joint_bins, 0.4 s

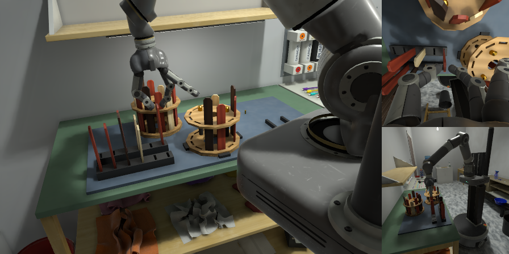R joints -35 38 -33 96 3 63 83, 620 85 195, -2 -6 -100, -27 -96 7, 15, tips 0 -21 175, 30 121 160, 0 17 178, -30 125 157. Torso joints 784. Base. Camera -137 426 521, 76 -46 -46, -55 -84 -6

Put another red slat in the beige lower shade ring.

129 130 129 129 130 125 128 2 128 132 128 128 128 128 128 123 128 128 128 128 128 128 128 128
